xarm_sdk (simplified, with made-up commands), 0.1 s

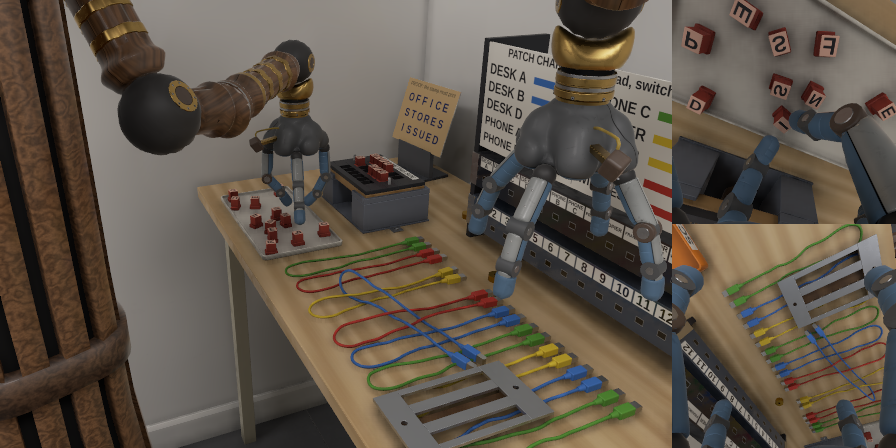R 359 -498 217, 0 0 -100, 0 100 0, 195, tips 0 -110 179, 109 0 179, 0 109 179, -109 0 179. L 497 145 53, 0 0 -100, -79 62 0, 22, tips 0 21 179, 146 0 158, 0 -21 179, -146 0 158. Camera -273 -792 550, 62 66 -42, 73 -69 0
right.set_servo_cartesian([358.6, -498.1, 216.7, 179.9, -0.1, -180.0])
right.set_gripper_position(850)
right.move_thumb(0.0, -109.6, 178.9)
right.move_index(109.4, 0.0, 179.0)
right.move_middle(0.0, 109.4, 179.0)
right.move_ring(-109.4, 0.0, 179.0)
left.set_servo_cartesian([497.5, 145.5, 53.3, -179.8, 0.1, -128.2])
left.set_gripper_position(96)
left.move_thumb(0.0, 20.9, 178.8)
left.move_index(145.5, 0.0, 157.9)
left.move_middle(0.2, -20.8, 179.2)
left.move_ring(-145.8, 0.0, 157.8)

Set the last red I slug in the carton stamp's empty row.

right.set_servo_cartesian([358.8, -498.4, 216.5, 179.9, -0.1, -180.0])
left.set_servo_cartesian([498.3, 145.9, 39.8, -179.9, 0.1, -128.8])
left.set_gripper_position(97)
left.move_index(145.6, 0.0, 157.8)
left.move_middle(0.2, -20.4, 179.1)
left.move_ring(-145.9, 0.0, 158.1)
